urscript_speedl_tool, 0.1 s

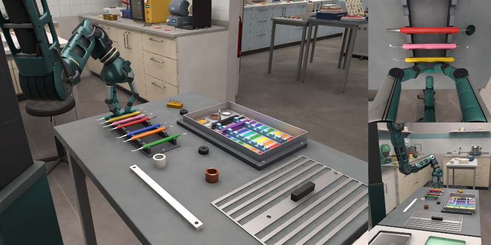R -208 359 900, 0 100 -1, -99 0 -11, 22, tips 0 -20 152, 17 10 153, -17 10 153. Base. Camera 402, -1 42 91, 100 2 0

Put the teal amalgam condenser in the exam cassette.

speedl(in_tool([-0.001, -0.002, 0.040, 0.00, 0.00, 0.00]), a=5)
rq_move(217)
set_thumb([0.000, 0.000, 0.000])
set_index([0.000, 0.000, 0.000])
set_middle([0.000, 0.000, 0.000])
set_base([0.000, 0.000, 0.00])
